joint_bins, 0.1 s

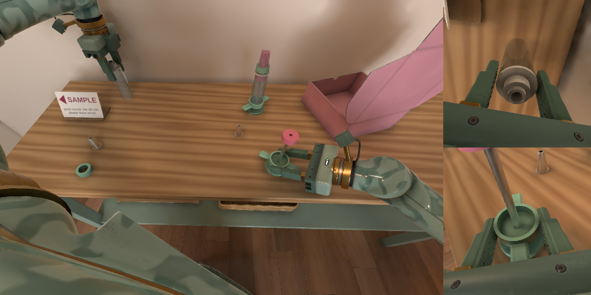R joints 65 38 -75 104 -80 39 -67, 467 24 30, 0 92 -38, 100 0 0, 49. L joints 114 75 -102 71 128 -110 -38, 490 590 96, -2 2 -100, 94 35 -1, 45. Torso joints 232. Base. Head 29 54. Camera 177 35 436, 51 28 -81, 48 -88 0

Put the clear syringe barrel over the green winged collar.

128 128 128 128 128 128 128 91 128 127 128 127 128 128 127 72 128 128 128 128 128 128
